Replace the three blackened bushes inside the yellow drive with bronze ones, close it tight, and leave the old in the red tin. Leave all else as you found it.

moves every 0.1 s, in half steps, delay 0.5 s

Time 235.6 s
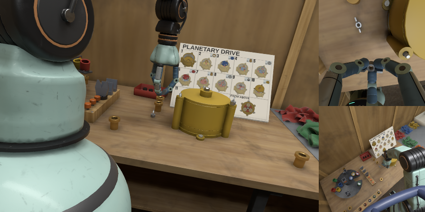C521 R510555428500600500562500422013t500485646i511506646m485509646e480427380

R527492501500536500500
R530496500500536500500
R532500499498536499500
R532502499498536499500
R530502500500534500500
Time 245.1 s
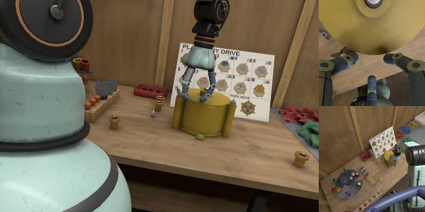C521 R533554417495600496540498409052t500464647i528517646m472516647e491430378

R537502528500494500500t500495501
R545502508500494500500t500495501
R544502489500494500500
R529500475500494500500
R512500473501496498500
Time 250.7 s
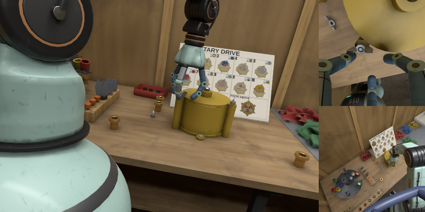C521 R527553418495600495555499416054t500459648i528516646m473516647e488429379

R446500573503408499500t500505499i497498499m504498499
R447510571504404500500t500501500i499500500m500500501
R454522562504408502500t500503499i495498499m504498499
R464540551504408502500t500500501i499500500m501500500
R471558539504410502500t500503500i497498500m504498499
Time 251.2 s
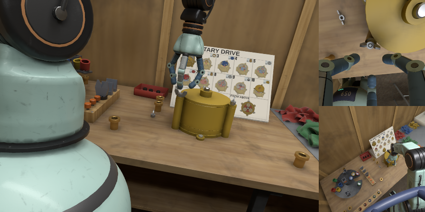C521 R524546423498600494574498433046t500467646i526515646m475515646e484427377

R478574529505410503500t500499501i501500501m499500501
R483584525505408503500t500503499i497498499m503498499
R485576519504418502500t500501500i502501501m497501501
R488560514502436501500
R493542510502456501500m497502501
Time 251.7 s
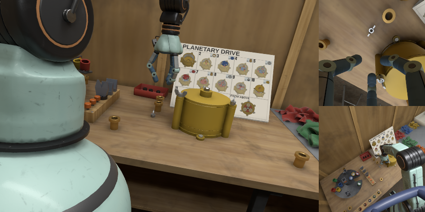C521 R512550440502600496599499513037t500471646i522513645m478513646e480431386

R495526504502472501500
R499512502
R500504500500496500500
hold
hold
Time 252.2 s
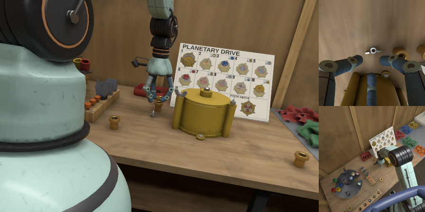C521 R507570447502600499562499578036t500473646i522513646m478512646e482441397

R500510500500502500500
R500522500500504500500
R500540500500504500500
R500550500t500504500i496497500m504498500
R500542500500502500500
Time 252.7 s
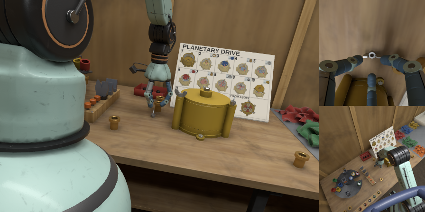C521 R506573448501600500551499586038t500472646i523513647m477514646e483443399

R500528500t500504500i495497500m504498500
R500514500t500504500i495498500m504497500
Rt500504500i495498500m504497500
Rt500504500i495498500m504497500
Rt500504500i495497500m504498500
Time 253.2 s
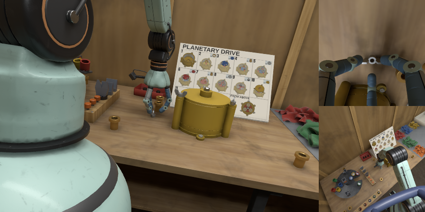C521 R506581448501600500553499585037t500473646i523513647m477513646e484448403

Rt500504500i495497500m504498500
Rt500504500i495497500m504498500
Rt500504501i499500500m501500500
Rt500504500
Rt500501500i497499499m503499499
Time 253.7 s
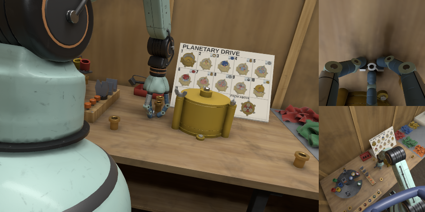C521 R506585448501600500554499584022t500480646i516509647m483509647e485450405

Rt500503498i492496497m508495497
Ri491495496m508495496
Rt500504498i493496497
Rt500504498i494497497
Rt500503498i495498498m505497498
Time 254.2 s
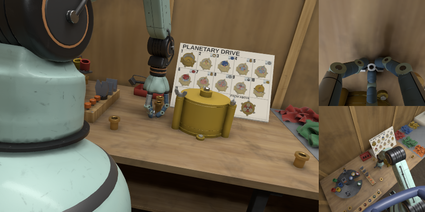C521 R506585448501600500554499584016t500485647i513507647m485509647e485450405

R500498500
R500488500
R500474500
R504452502
R509430505500498500500
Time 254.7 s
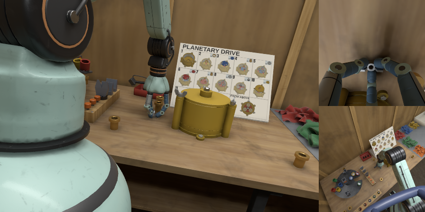C521 R506585448501600500554499584014t500485647i512506647m486508647e485450405

R517416507
R525408509499498502500
R530406511499496502500
R536410512499496502500
R554428517500496500500m507497497
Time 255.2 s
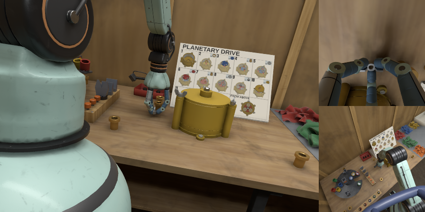C521 R507579448501600500554499584014t500484646i512506647m486508647e484447402

R571452524500496500500t500504498m507496496
R587474528499496502500i494497497m508496496
R592492530m507496497
R593502529500496500500t500504499i494498497
R592502528t500503499i495498498m506497498
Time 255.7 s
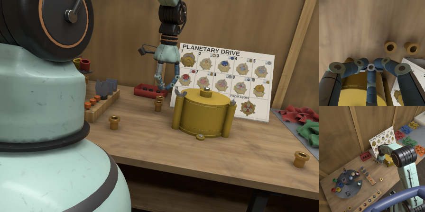C521 R514555450500600500551500586014t500484646i512506647m486508647e483436392

R585502527503498499500
R574504523503498499500m506497497
R551508515
R525512509500498500500
R509510505
